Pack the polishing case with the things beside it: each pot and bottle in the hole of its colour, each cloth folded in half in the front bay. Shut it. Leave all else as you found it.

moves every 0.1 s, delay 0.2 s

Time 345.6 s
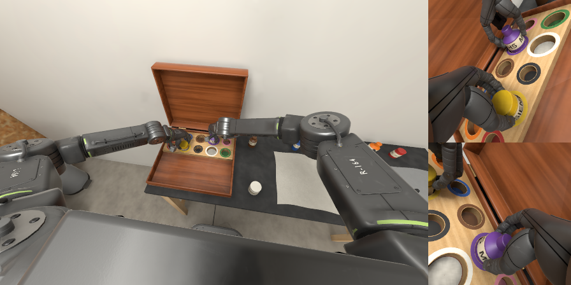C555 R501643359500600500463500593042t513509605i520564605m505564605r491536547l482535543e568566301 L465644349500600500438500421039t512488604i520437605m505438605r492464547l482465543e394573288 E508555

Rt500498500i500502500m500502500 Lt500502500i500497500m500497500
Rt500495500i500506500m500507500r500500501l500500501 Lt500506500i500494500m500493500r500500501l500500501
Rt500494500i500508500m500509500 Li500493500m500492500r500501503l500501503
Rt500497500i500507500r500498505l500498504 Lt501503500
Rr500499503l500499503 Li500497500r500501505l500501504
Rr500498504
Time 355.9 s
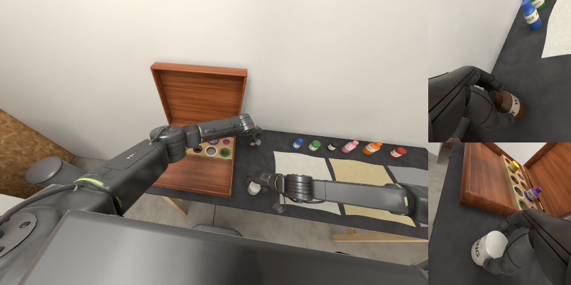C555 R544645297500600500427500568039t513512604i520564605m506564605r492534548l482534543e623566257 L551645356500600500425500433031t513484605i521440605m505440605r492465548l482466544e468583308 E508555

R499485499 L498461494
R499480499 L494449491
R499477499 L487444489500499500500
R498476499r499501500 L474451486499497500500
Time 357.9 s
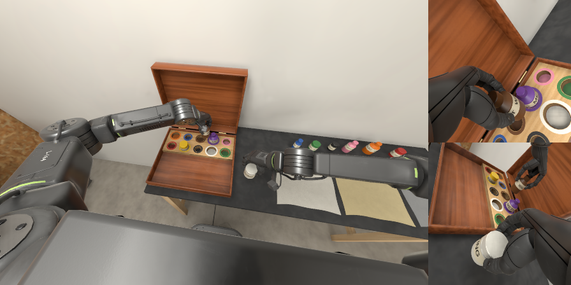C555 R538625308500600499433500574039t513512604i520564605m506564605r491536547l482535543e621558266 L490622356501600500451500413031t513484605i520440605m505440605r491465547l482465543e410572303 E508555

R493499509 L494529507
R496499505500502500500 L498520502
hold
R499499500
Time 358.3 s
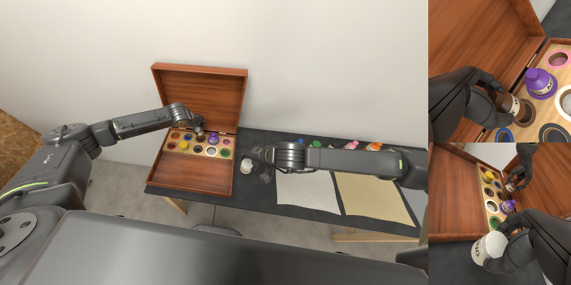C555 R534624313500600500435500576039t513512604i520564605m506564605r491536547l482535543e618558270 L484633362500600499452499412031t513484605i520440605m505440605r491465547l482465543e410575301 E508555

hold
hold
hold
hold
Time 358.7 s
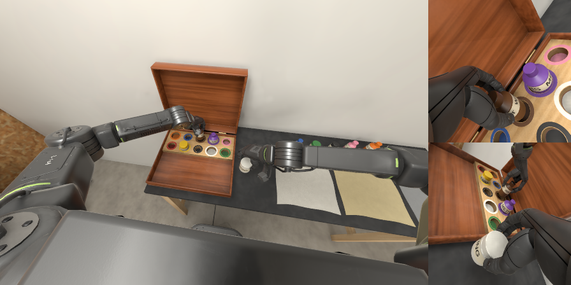C555 R534625314500600500436500577039t513512604i520564605m506564605r491536547l482535543e617559271 L483636362500600499452500412031t513484605i520440605m505440605r491465547l482465543e410577301 E508555

L501499499
R501500499
Lt501481495m500508498r500499500
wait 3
L500498498
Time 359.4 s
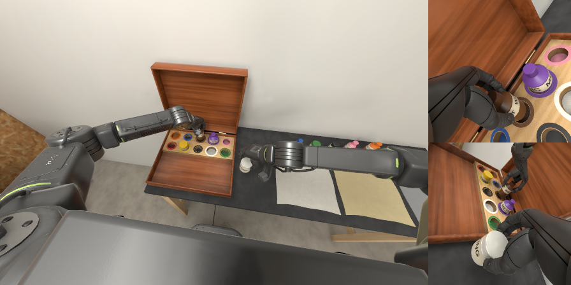C555 R534625314500600500436500577039t513512604i520564605m506564605r491536547l482535543e617559271 L484636362500600499453500412031t513483604i520440605m505440605r491464547l482465543e410577301 E508555

L500498497
L500499497
L500501498
L500502498
L500503499
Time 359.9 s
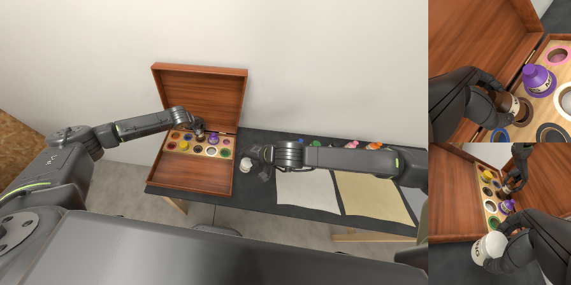C555 R534625314500600500436500577039t513512604i520564605m506564605r491536547l482535543e617559271 L484635362500600500452500412031t513483604i520440605m505440605r491464547l482465543e410577301 E508555

L500503499
L500503499
L500503498
L500503498
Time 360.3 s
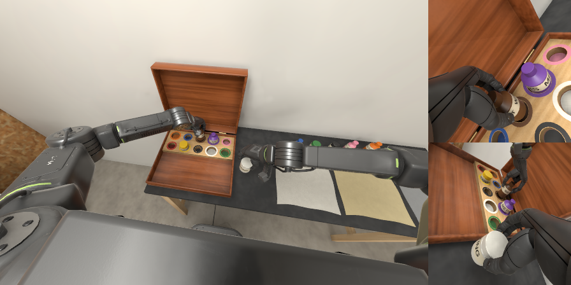C555 R534625314500600500436500577039t513512604i520564605m506564605r491536547l482535543e617559271 L484636362500600499453500412031t513483604i520440605m505440605r491464547l482465543e410577301 E508555

L500504498
L500504499
L500504499
L500504499
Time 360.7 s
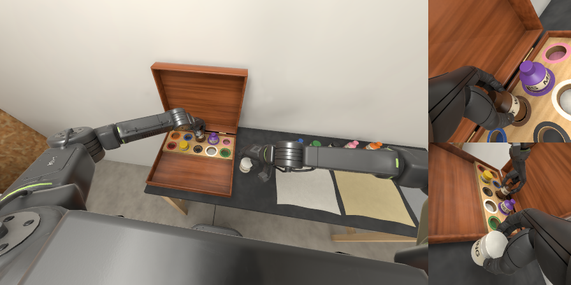C555 R534625314500600500436500577039t513512604i520564605m506564605r491536547l482535543e617559271 L484638362500600499453500412031t513483604i520440605m505440605r491464547l482465543e410578301 E508555

L500505499
L500505499
L500505499
L500505499
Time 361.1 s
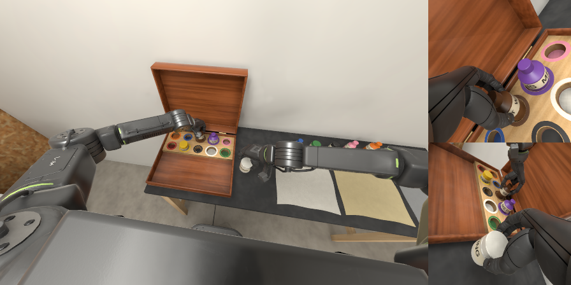C555 R534625314500600500436500577039t513512604i520564605m506564605r491536547l482535543e617559271 L484639362500600499452500412031t513483604i520440605m505440605r491464547l482465543e411578301 E508555

L500504499
L500503499
L500502499
L499502499
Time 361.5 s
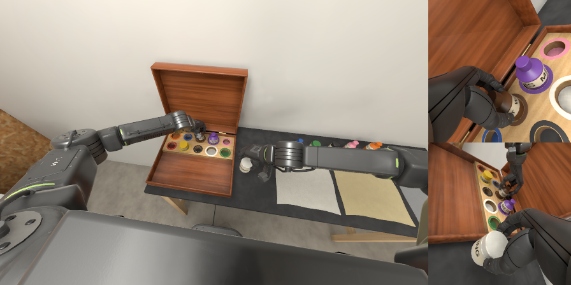C555 R534625314500600500436500577039t513512604i520564605m506564605r491536547l482535543e617559271 L484641362500600499453500412031t513483604i520440605m505440605r491464547l482465543e411579300 E508555

L499502499
L499502499
L500502499
hold
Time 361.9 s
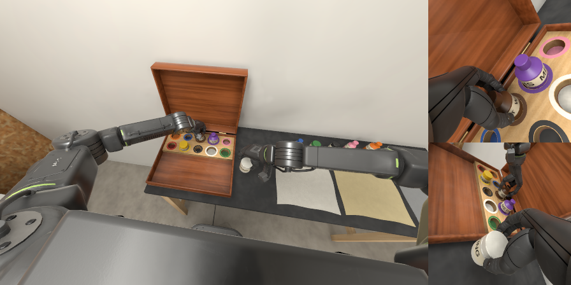C555 R534625314500600500436500577039t513512604i520564605m506564605r491536547l482535543e617559271 L484642362500600499452500412031t513483604i520440605m505440605r491464547l482465543e412580300 E508555

L500501498
hold
hold
hold
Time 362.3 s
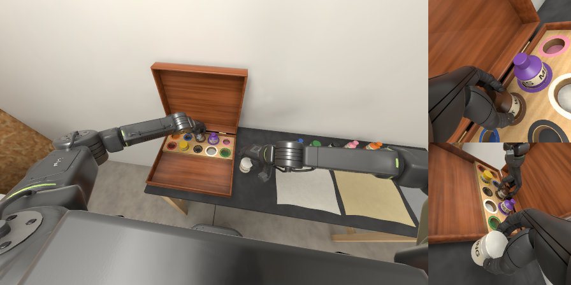C555 R534625314500600500436500577039t513512604i520564605m506564605r491536547l482535543e617559271 L484643362500600499452500412031t513483604i520440605m505440605r491464547l482465543e412580300 E508555

Lt501486497i500507498m499507498
Lt500495499i500503499m500502499
Lt500501500i500499500m500499500
Lt500501500
Lt500501500i499498500m500498500
Lt500502500i500498500m500498500
Lt500505500i500494500m500494500r500501501l500501501
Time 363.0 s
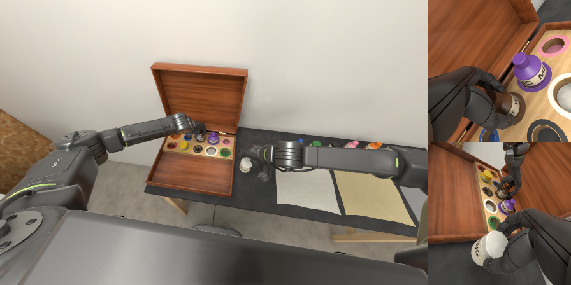C555 R534625314500600500436500577039t513512604i520564605m506564605r491536547l482535543e617559271 L484643362500600500453500412035t513486605i520438605m505438605r491464547l482465543e412580300 E508555

Lt500507500i500492500m500492500r500500503l500500502
Lt500505500i500494500r500500504l500501503
Lr500501502l501503503
Lr500502504l501502504
hold
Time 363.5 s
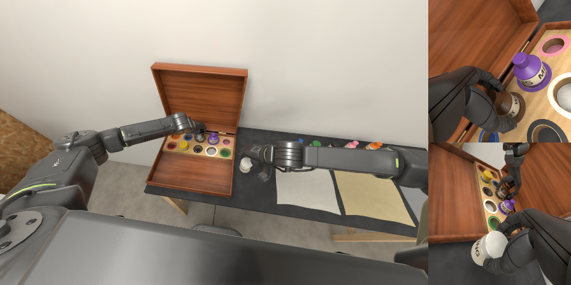C555 R534625314500600500436500577039t513512604i520564605m506564605r491536547l482535543e617559271 L484643362500600499452500412049t513492605i520430605m505431605r491464550l481465545e412580300 E508555

Lr500501504l500500502
Lr500500502l500500501
Ll500500501
Lt500499500
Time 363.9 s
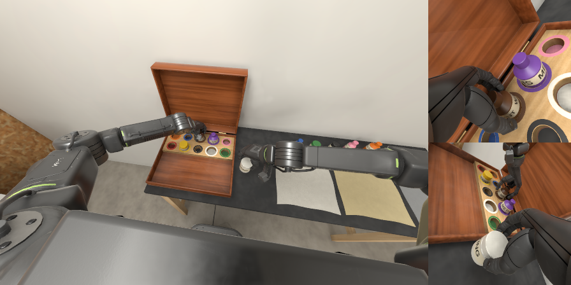C555 R534625314500600500436500577039t513512604i520564605m506564605r491536547l482535543e617559271 L484643362500600499452500412050t513492605i520430605m505430605r491467555l482467549e412580300 E508555

hold
L500499499
L500495499
L500488499
L500476499e496487504
R499499499 L499465499
R496499502 L497457498
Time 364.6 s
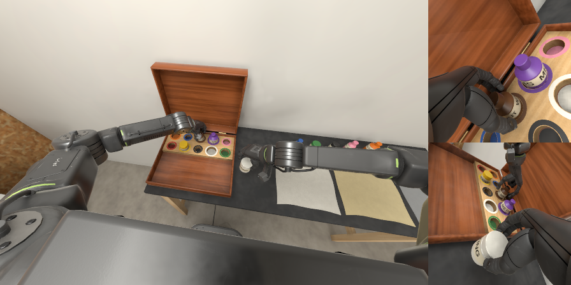C555 R534625314500600500436500577039t513512604i520564605m506564605r491536547l482535543e617559271 L484641362500600500453500412050t513492605i520430605m505430605r491466555l482467550e412580300 E508555

R490499506 L493455495
R481500515500501500500 L484460490
R471501522 L476467485500500500500
R464501528500502500500e467505536 L468475481
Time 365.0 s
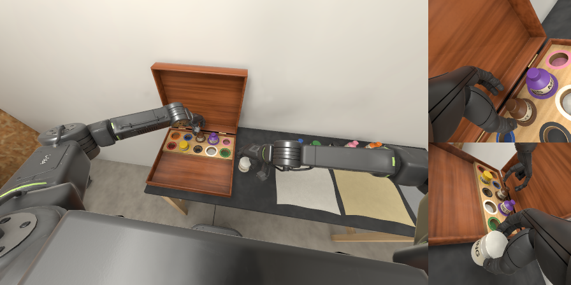C555 R533625315500600500436500577039t513512604i520564605m506564605r491536547l482535543e616559272 L483629361500600500453500412050t513492605i520430605m505430605r491466555l482467550e408574301 E508555

R461501531e463504537 L463481478
R460501532501502500500e460503536 L460484477
R460501532501502500500 L460486476
R461501531501502500500 L463487477
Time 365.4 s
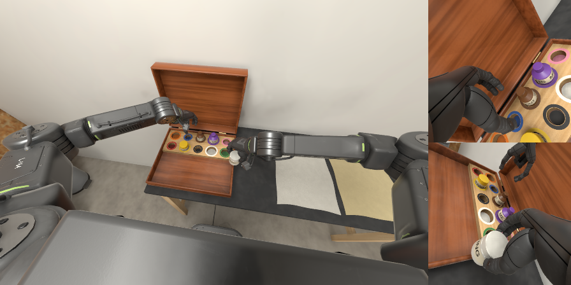C555 R522625324500600499437501578039t513512604i520564605m506564605r491536547l482535543e608560282 L473621356500600500453500412050t513492605i520430605m505430605r491466555l482467550e400569296 E508555

R461502531501502500500 L468489479
R462507530501502500500 L475491484
R464512529 L483493489
R470520523 L490496494
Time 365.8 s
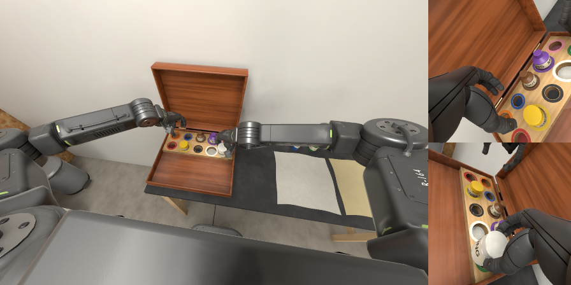C555 R510626334501600499439501579039t513512604i520564605m506564605r491536547l482535543e595561292 L462617349500600500453500412050t513492605i520430605m505430605r491466555l482467550e390564287 E508555

R477524518
R485523511
R490518506
hold
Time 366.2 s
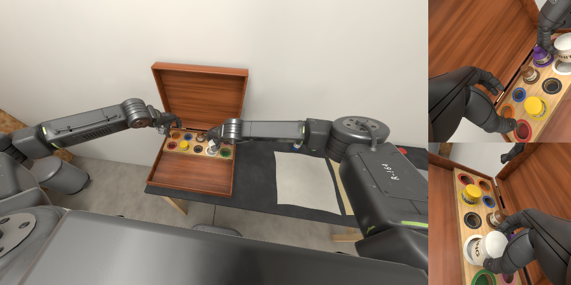C555 R501632341501600499439501580039t513512604i520564605m506564605r491536547l482535543e583565297 L458616347500600500453500412050t513492605i520430605m505430605r491466555l482467550e387562283 E508555

L501499498
R500501499
hold
hold
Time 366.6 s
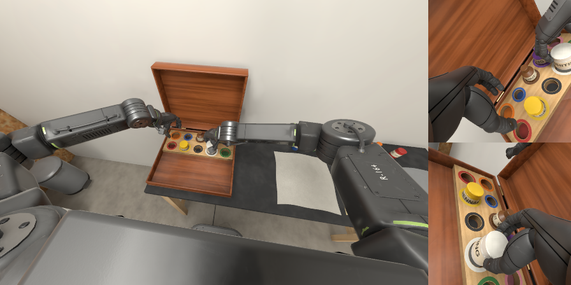C555 R499636343501600500440501580039t513512604i520564605m506564605r491536547l482535543e580568298 L458616347500600500453500412050t513492605i520430605m505430605r491466555l482467550e387561283 E508555

R501499499500501500500
hold
hold
hold
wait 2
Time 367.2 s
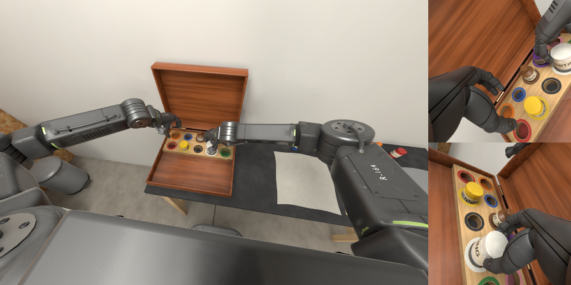C555 R499636343501600500440501580039t513512604i520564605m506564605r491536547l482535543e579568298 L458616347500600500453500412050t513492605i520430605m505430605r491466555l482467550e387561283 E508555

R501499499
R502499499 L502499498
hold
hold
L501499499
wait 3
R501499500
hold
R501501500
R501502499
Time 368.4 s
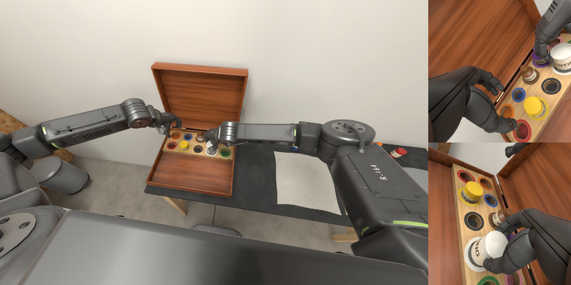C555 R499636343501600500440501580039t513512604i520564605m506564605r491536547l482535543e580568298 L459616347500600500453500412050t513492605i520430605m505430605r491466555l482467550e387561283 E508555

R501503499
R500503499
R500504499
R500504498
